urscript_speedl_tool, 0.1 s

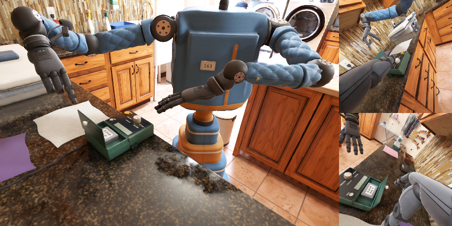R -305 281 533, 8 100 2, 58 -3 -81, 70, tips 16 -13 122, 29 104 124, 6 44 75, -13 40 66. L 71 380 588, -17 98 0, 98 17 1, 28, tips 58 -103 74, 33 -142 96, 6 -152 101, -22 -144 97. Camera 479, 2 53 84, 100 -4 0

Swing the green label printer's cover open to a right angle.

halt
